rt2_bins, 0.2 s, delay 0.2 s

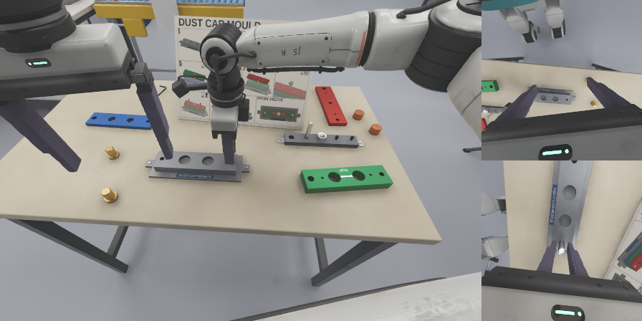R 496 -49 62, 0 0 -100, 97 -24 0, 28. L 380 130 228, 0 0 -100, 0 100 0, 128. Base. Camera 145 -13 467, 62 -11 -77, -18 -98 0

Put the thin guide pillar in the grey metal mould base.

0 128 128 135 128 128 128 176 128 128 128 128 128 128 0 128 128 128
